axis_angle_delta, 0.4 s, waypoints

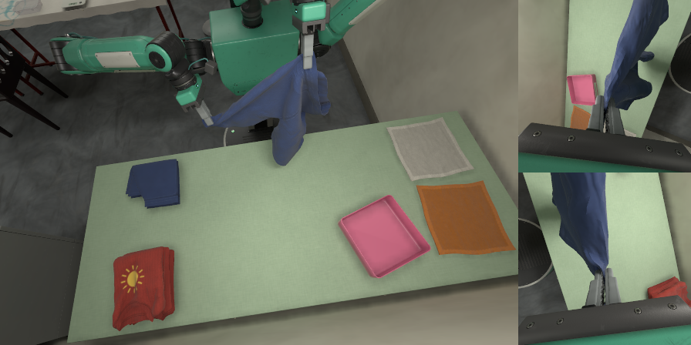R 464 -188 380, 34 25 -91, 94 -9 33, 3. L 461 93 535, 42 0 -91, -91 1 -42, 4. Base. Camera 916 -61 947, -41 0 -91, 14 99 -6

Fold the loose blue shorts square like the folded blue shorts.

right position: 0.1 -0.1 0.0; rotation: -0.94 0.32 -0.08 0.4; gripper: 0.0
left position: 0.0 0.1 0.1; rotation: -0.98 0.18 0.07 0.1; gripper: 0.6
base: 0.0 0.0 0.0
